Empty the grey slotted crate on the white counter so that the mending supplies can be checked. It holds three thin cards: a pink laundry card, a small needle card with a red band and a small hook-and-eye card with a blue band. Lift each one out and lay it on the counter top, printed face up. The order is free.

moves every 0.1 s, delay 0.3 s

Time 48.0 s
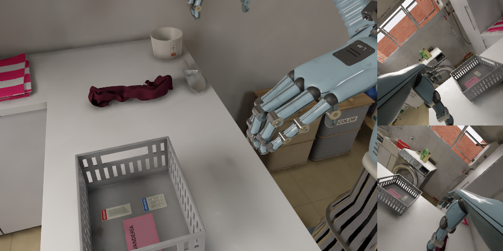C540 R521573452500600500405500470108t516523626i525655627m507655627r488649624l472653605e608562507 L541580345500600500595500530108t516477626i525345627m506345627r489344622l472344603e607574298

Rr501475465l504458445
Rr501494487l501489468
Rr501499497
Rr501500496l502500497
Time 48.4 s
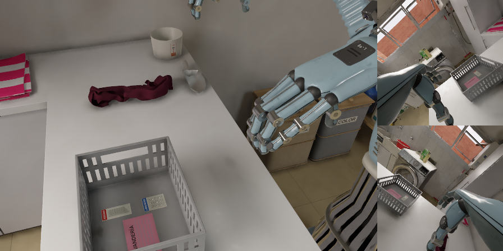C540 R521573452500600500405500470108t516522626i526655627m507655627r489565578l479561577e608562507 L541580345500600500595500530108t516477626i525345627m506345627r489344622l472344603e607574298

hold
Rr500499497
R499501502499501499500r500499498l500500498
R497504506498502499500r500499498
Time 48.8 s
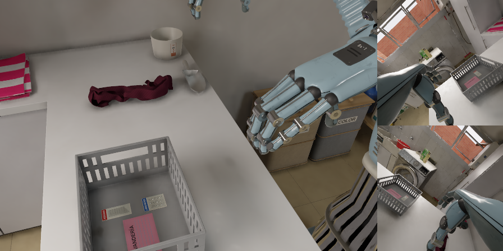C540 R521573452500600500405500470108t516523626i526655627m507655627r491564574l480560565e608562507 L541580345500600500595500530108t516477626i525345627m506345627r489344622l472344603e607574298

R493509511496503498500
R488516515494504497500
R483523516492506496500
R480530513491506494500e480532508
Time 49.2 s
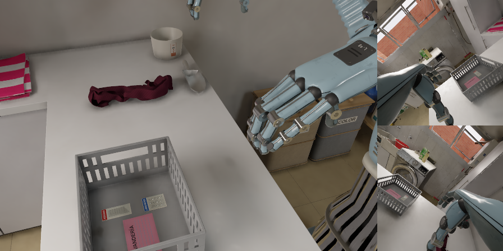C540 R519576455502600495404501474108t516523626i526655627m507655627r491563572l479560563e606565508 L542580345500600500595500530108t516477626i525345627m506345627r489344622l472344603e607574298

R477537506491505493500e475534504
R475543495492505491500e468536498
R474548482494503490500e462538491
R474549466496501491500
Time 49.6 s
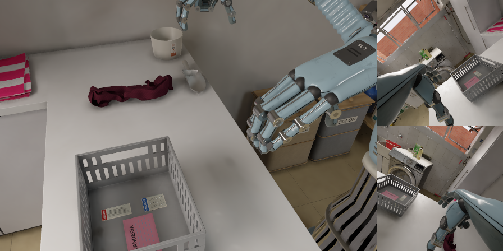C540 R511588459509598483402506480108t516523626i526655627m507655627r491563572l479560563e597580511 L542580345500600500595500530108t516477626i525345627m506345627r489344622l472344603e607574298

R476547450498499491500
R481542437500497492500
R486536427503496494500e455519456
R493529422506495496500e459510451
